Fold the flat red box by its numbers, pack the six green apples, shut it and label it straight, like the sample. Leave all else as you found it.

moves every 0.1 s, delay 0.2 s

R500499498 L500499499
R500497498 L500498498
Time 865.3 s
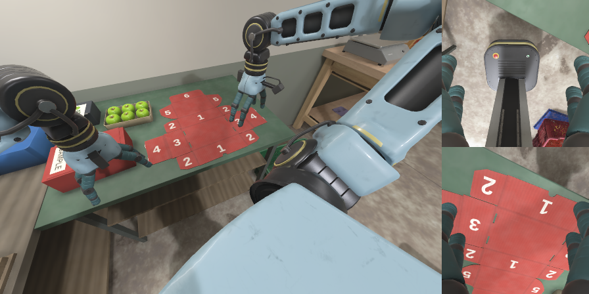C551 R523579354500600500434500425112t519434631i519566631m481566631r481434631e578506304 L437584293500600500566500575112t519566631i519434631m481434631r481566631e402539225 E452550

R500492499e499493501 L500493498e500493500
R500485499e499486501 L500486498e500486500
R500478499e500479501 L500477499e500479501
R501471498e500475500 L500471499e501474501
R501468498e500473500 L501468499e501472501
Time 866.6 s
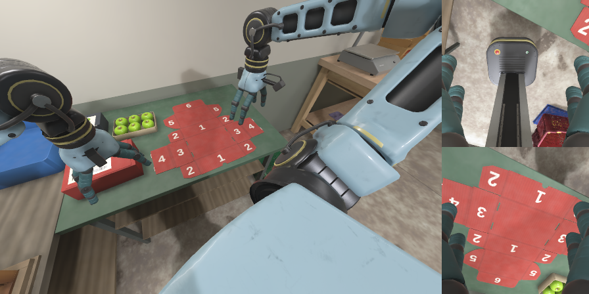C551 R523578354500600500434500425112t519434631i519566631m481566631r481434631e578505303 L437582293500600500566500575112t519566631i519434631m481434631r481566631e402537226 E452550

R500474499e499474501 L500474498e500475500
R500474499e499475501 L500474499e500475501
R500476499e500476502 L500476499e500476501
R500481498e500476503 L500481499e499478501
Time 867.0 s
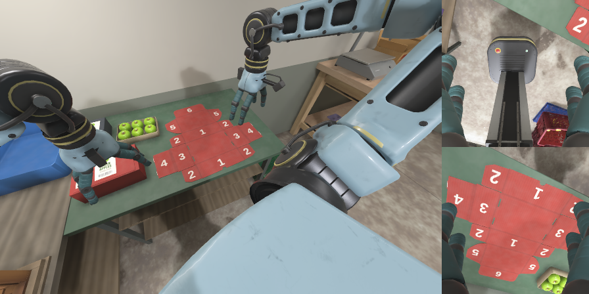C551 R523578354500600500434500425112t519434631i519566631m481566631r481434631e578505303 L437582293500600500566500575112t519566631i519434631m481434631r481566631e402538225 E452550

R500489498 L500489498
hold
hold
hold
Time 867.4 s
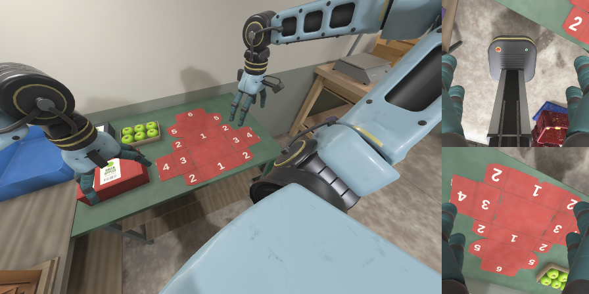C551 R523580354500600500434500425112t519434631i519566631m481566631r481434631e578506304 L437584293500600500566500575112t519566631i519434631m481434631r481566631e402540225 E452550

B500499500
R501498498 B501494499
B501487497
B502479496
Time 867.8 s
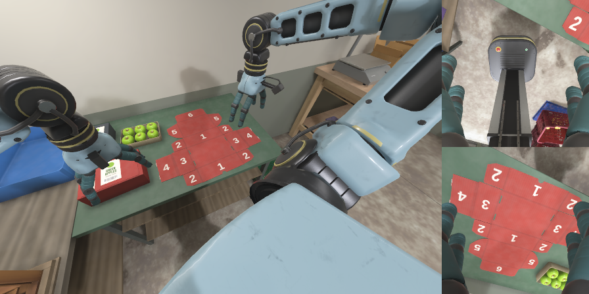C550 R523579354500600500434500425112t519434631i519566631m481566631r481434631e579507304 L437584293500600500566500575112t519566631i519434631m481434631r481566631e402540226 E452550

B503472495
B504465493
B504459492
L502499500 B504454491
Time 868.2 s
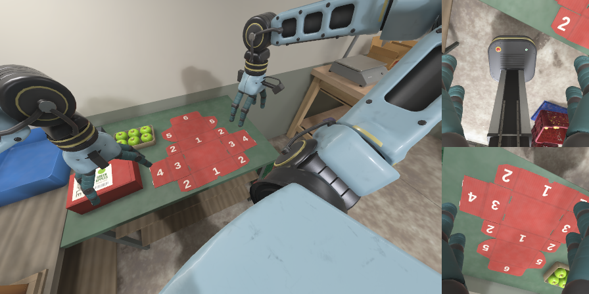C550 R523579354500600500434500425112t519434631i519566631m481566631r481434631e579507304 L437584293500600500566500575112t519566631i519434631m481434631r481566631e402540226 E452550

B504450490
B505446489
B506443489
B506441489
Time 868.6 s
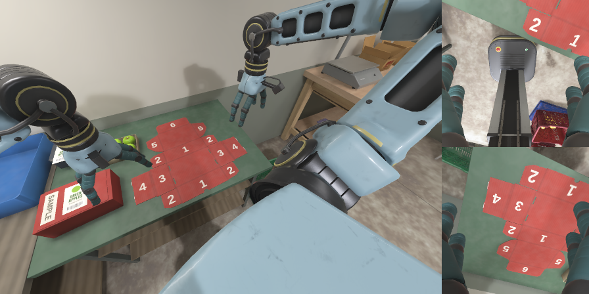C550 R523579354500600500434500425112t519434631i519566631m481566631r481434631e579507304 L437583293500600500566500575112t519566631i519434631m481434631r481566631e402539226 E452550

B505441489
B505441488
B505442488
B505444489
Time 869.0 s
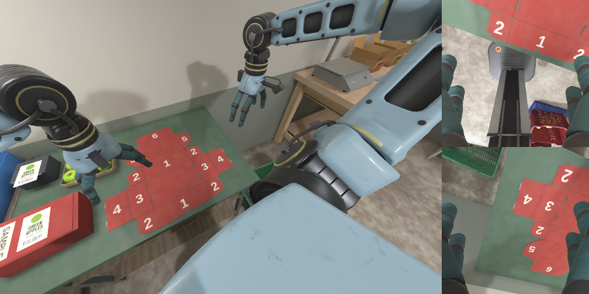C551 R523580354500600500434500425112t519434631i519566631m481566631r481434631e579506303 L437584293500600499566500575112t519566631i519434631m481434631r481566631e402539225 E452550

B505447490
B505451491
B505456492
B504462493
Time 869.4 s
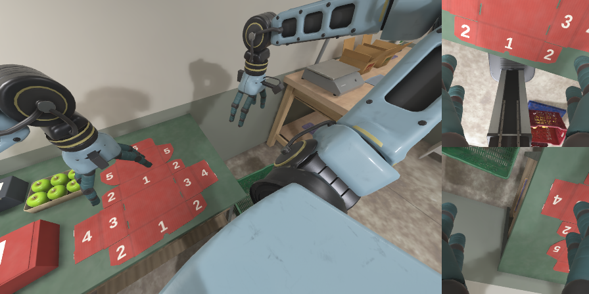C551 R523579353500600500434500425112t519434631i519566631m481566631r481434631e578506303 L437583292500600500566500575112t519566631i519434631m481434631r481566631e401539225 E452550

B503469494
B502476495
B502483496
B501490498
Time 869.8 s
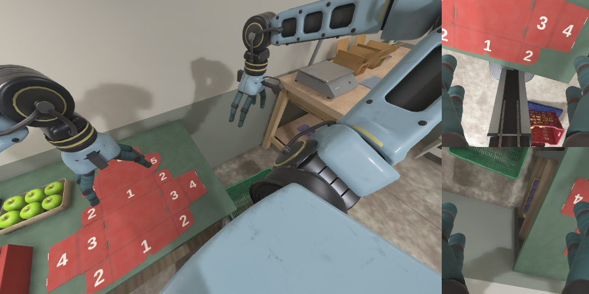C551 R523579353500600500434500425112t519434631i519566631m481566631r481434631e578506302 L437583292500600499566500575112t519566631i519434631m481434631r481566631e401539224 E452550

hold
hold
hold
hold
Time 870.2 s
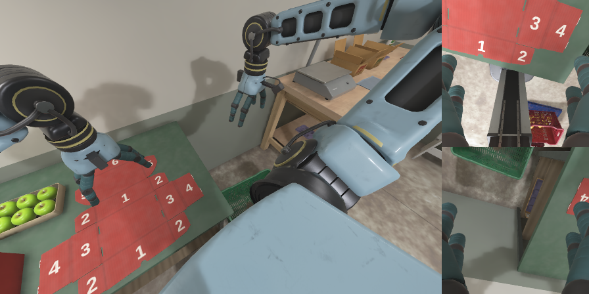C551 R523579353500600500434500425112t519434631i519566631m481566631r481434631e578506303 L437583292500600500566500575112t519566631i519434631m481434631r481566631e401539225 E452550

hold
hold
E513501
E540504
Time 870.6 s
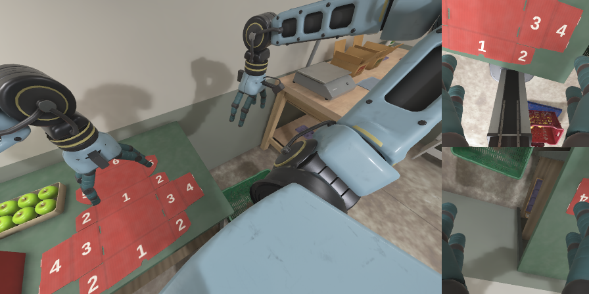C551 R523579354500600500434500425112t519434631i519566631m481566631r481434631e578507303 L437583293500600500566500575112t519566631i519434631m481434631r481566631e402539225 E452550

E574507
E605511
E624512
E627513
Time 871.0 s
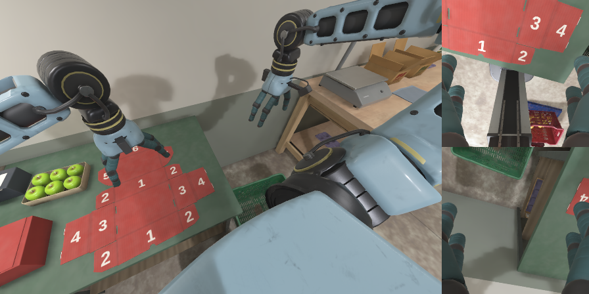C552 R554579344500600500417500444112t519434631i519566631m481566631r481434631e595506281 L455583307500600500583500556112t519566631i519434631m481434631r481566631e404539251 E467552

E613511
E585508
hold
hold
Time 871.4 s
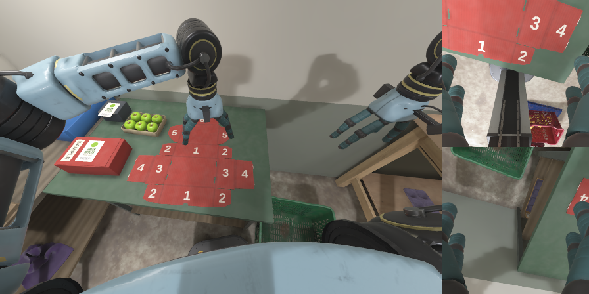C555 R603578304500600500400500491112t519434631i519566631m481566631r481434631e608505230 L498582320500600500600500509112t519566631i519434631m481434631r481566631e426538295 E495555

hold
hold
hold
hold
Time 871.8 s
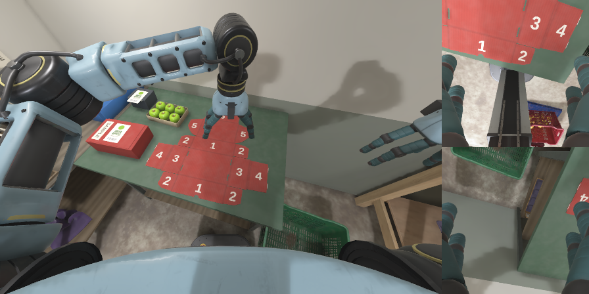C555 R608578296500600500400500499112t519434631i519566631m481566631r481434631e608505222 L505582320500600500600500501112t519566631i519434631m481434631r481566631e432538301 E500555

hold
B500502498
B498508486
B494517468
B492525453
B492528448
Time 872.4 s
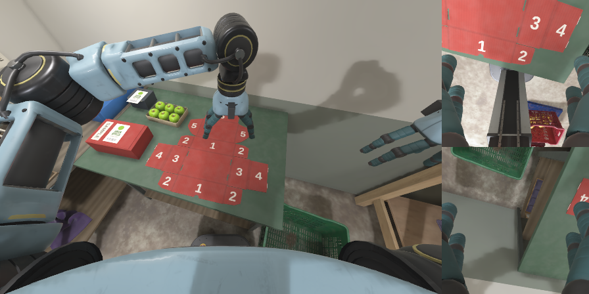C555 R608578296500600499400500499112t519434631i519566631m481566631r481434631e605505218 L505582320500600500600500501112t519566631i519434631m481434631r481566631e431538301 E500555

B493526453
B494518466
B497508485
hold
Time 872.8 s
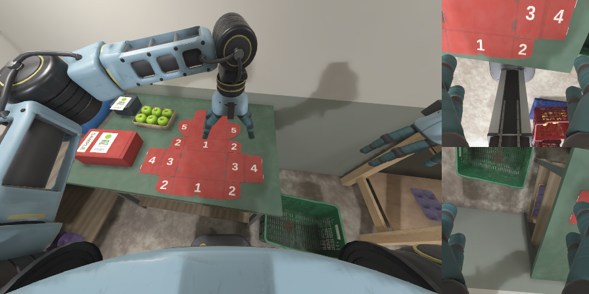C555 R608577297500600500400500499112t519434631i519566631m481566631r481434631e608505222 L505582320500600500600500501112t519566631i519434631m481434631r481566631e433538303 E500555

hold
hold
hold
hold
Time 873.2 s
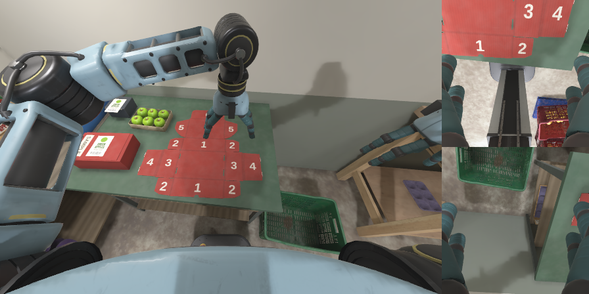C555 R608578297500600500400500499112t519434631i519566631m481566631r481434631e607505221 L505582320500600500600500501112t519566631i519434631m481434631r481566631e431538300 E500555

hold
hold
hold
hold
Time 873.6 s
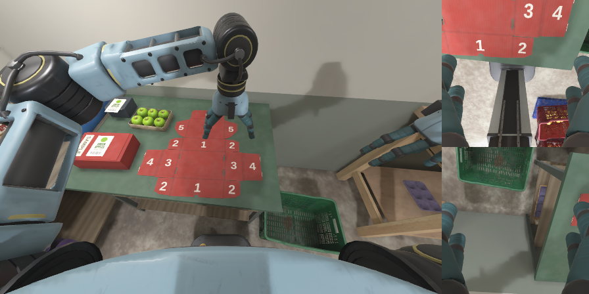C555 R608577296500600500400500499112t519434631i519566631m481566631r481434631e608505222 L505582320500600500600500501112t519566631i519434631m481434631r481566631e432538301 E500555

hold
hold
hold
hold
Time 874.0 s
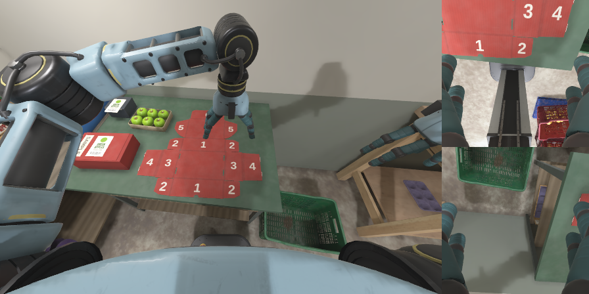C555 R608578296500600500400500499112t519434631i519566631m481566631r481434631e607505222 L505582320500600500600500501112t519566631i519434631m481434631r481566631e432538301 E500555

R500501500
R503504501501498500500e506506502
R506509504502496501500e513514503
R510516508503494501500e520523505
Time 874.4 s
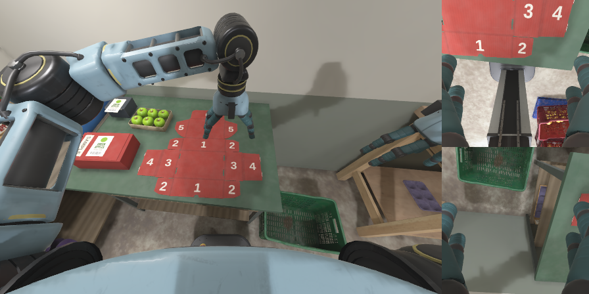C555 R608578297500600500400500499112t519434631i519566631m481566631r481434631e608505222 L505582320500600500600500501112t519566631i519434631m481434631r481566631e432538301 E500555

R512524512503491502500e525531508
R513533516504489502500e529540512
R512541522504486501500e532551516
R507549527505483500500e531559522
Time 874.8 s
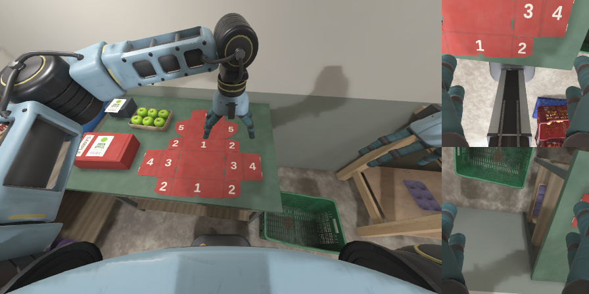C555 R612584300498600503400498491112t519434631i519566631m481566631r481434631e616515224 L505582320500600500600500501112t519566631i519434631m481434631r481566631e432538301 E500555

R499557533505480500500e528567528
R489564539505478499500e522571534
R477568544506475498500e514573543
R463569549506472496500e505576549
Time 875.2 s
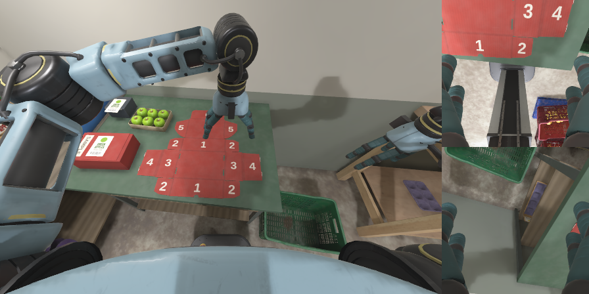C555 R614602310495600506404497471112t519434631i519566631m481566631r481434631e626536233 L505582320500600500600500501112t519566631i519434631m481434631r481566631e431538301 E500555

R449566553507470494500e493575554
R435560556509468492500e482570559
R423551556511466491500e472563560
R413541554512465490500e463555560
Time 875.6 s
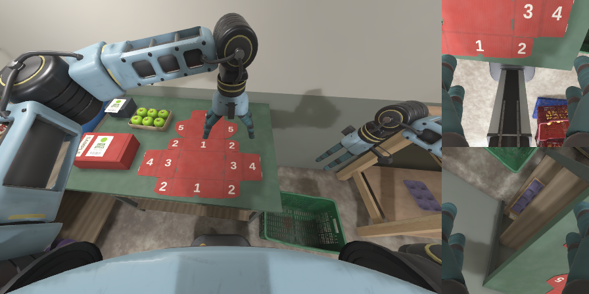C555 R602625327496599511419503442112t519434631i519566631m481566631r481434631e625562250 L505582320500600500600500501112t519566631i519434631m481434631r481566631e431538301 E500555

R406530551513465489500
R404519546514467488500
R405509540515469488500
R410500533516472489500
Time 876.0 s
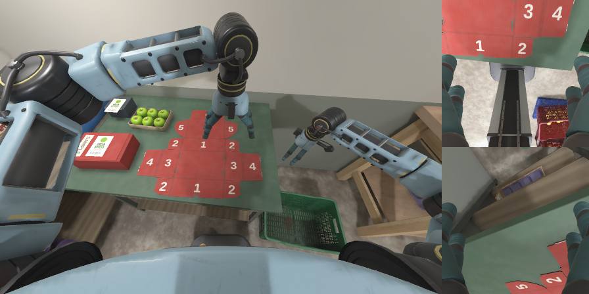C555 R574639345500598522449519416112t519434631i519566631m481566631r481434631e611579270 L505582320500600500600500501112t519566631i519434631m481434631r481566631e432538301 E500555

R418494526515475490500
R430491520513479491500
R444491514511483493500
R460492509508488495500
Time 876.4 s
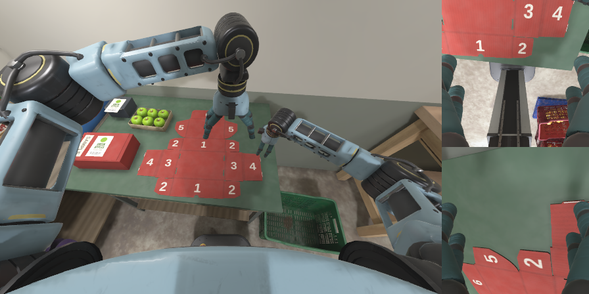C555 R545640356503592538482538409112t519434631i519566631m481566631r481434631e596584282 L505582319500600500600500501112t519566631i519434631m481434631r481566631e432538300 E500555

R476494504505493498500
hold
hold
R499499499501500500500
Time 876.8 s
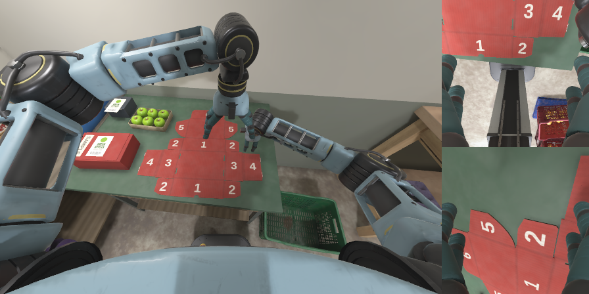C555 R532637360502589546496546411112t519434631i519566631m481566631r481434631e590585286 L505582319500600500600500501112t519566631i519434631m481434631r481566631e432538300 E500555

hold
hold
R499501498t500502500i500498500m500498500r500502500 L489508504502495499500t500497500i500502500m500502500r500497500
R499502498t500507502i500490503m500490503r500510503 L478516510504489499500t500493502i500510503m500510503r500489503
